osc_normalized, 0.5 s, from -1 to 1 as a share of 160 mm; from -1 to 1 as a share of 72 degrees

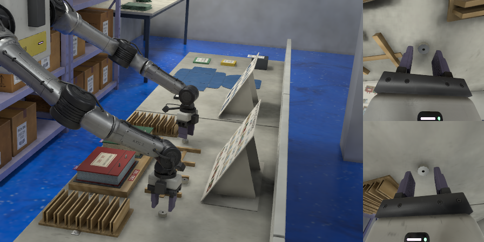R 604 -174 44, -1 0 -100, 99 -12 -1, 45. L 552 472 45, 0 -1 -100, 33 94 -1, 45. Base. Camera 918 -1672 862, -17 93 -33, 98 20 6

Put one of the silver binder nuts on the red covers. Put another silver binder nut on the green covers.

[-0.001, 0.003, -0.162, 0.000, 0.000, 0.000, 0.04, 0.004, -0.003, -0.166, 0.000, 0.000, 0.000, 0.05, 0.000, 0.000, 0.000]
